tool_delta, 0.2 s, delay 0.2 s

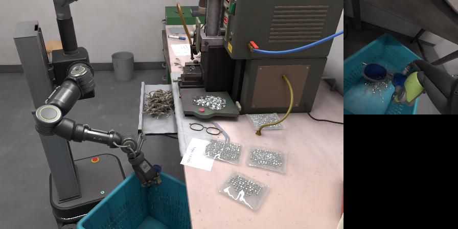R -93 894 860, -10 97 22, 77 22 -60, 24, tips 18 23 98, 20 77 98, 7 50 62, -12 46 56, -26 45 51. Camera 1488, 0 54 84, 100 0 0

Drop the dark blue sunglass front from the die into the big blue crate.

R488523596507499505485t501512496i501488496m500500500r500500500l500500500
